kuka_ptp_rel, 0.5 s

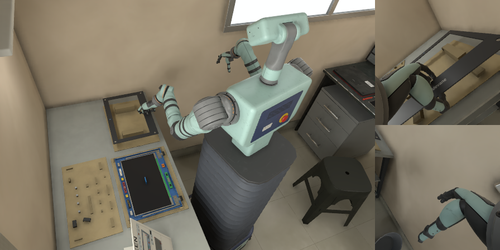R joints 19 18 4 116 56 -120 49, 467 -278 1061, 0 0 -100, 100 0 0, 81, tips 13 -10 103, 18 89 104, 3 90 105. L joints 29 2 -16 65 5 -103 134, 528 203 876, 20 -6 -98, -27 -96 0, 23, tips 13 -15 90, 14 -64 91, 5 -37 53. Torso joints 401. Base. Camera -448 761 2005, 51 -45 -73, -59 -80 9

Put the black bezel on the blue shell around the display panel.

L: PTP_REL {A1 -0.13, A2 -0.18, A3 0.58, A4 1.85, A5 0.50, A6 -1.84, A7 -0.39}
L: GRIP(8.0)
